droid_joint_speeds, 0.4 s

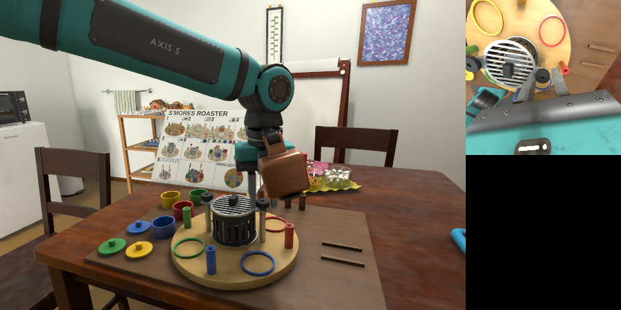R joints 35 -5 113 0 72 117, 500 -305 126, 0 0 -100, 47 -88 0, 33. Camera 36 -459 359, 87 41 -27, 42 -91 -3

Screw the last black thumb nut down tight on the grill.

[0.00, 0.00, 0.00, 0.00, -0.01, -2.09, 0.70]
